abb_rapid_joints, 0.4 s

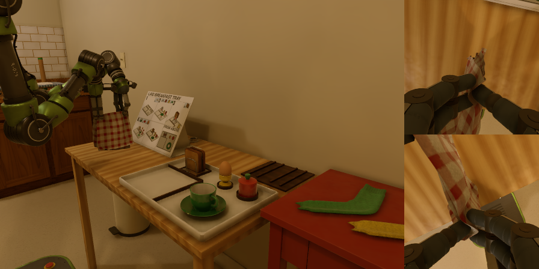R joints -23 1 131 27 -99 148, 408 -31 973, 0 0 -100, -39 -92 0, 0, tips 0 -9 144, 12 3 145, -12 3 146. L joints -22 20 104 36 -101 131, 523 -26 974, 0 0 -100, 7 -100 0, 0, tips 0 9 145, 12 -4 147, -12 -3 146. Torso joints 633. Base. Camera -33 -1179 1201, 64 72 -27, 74 -67 -2
T_ROB_R: MoveAbsJ [-22.7,0.5,130.8,27.1,-99.2,147.9], vmax, fine, tool0;
T_ROB_R: g_MoveTo 0.0;
T_ROB_R: Set_thumb [0.0,-9.4,144.2];
T_ROB_R: Set_index [11.5,3.3,145.3];
T_ROB_R: Set_middle [-11.5,3.4,145.6];
T_ROB_L: MoveAbsJ [-22.1,20.3,104.0,36.0,-101.4,130.7], vmax, fine, tool0;
T_ROB_L: g_MoveTo 0.0;
T_ROB_L: Set_thumb [0.0,8.9,144.8];
T_ROB_L: Set_index [11.5,-3.9,146.5];
T_ROB_L: Set_middle [-11.5,-3.1,146.3];
Set_torso [632.9];
Set_base [0.0,0.0,0.0];

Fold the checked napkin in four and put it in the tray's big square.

T_ROB_R: MoveAbsJ [-22.7,0.6,130.8,27.2,-99.3,148.0], vmax, fine, tool0;
T_ROB_R: Set_thumb [0.0,4.9,137.5];
T_ROB_R: Set_index [11.5,-6.3,140.9];
T_ROB_R: Set_middle [-11.5,-6.4,141.0];
T_ROB_L: MoveAbsJ [-22.1,20.4,104.0,36.0,-101.5,130.9], vmax, fine, tool0;
T_ROB_L: Set_thumb [0.0,-6.3,137.6];
T_ROB_L: Set_index [11.5,8.6,140.6];
T_ROB_L: Set_middle [-11.5,8.5,140.5];
Set_base [0.0,-0.2,0.0];
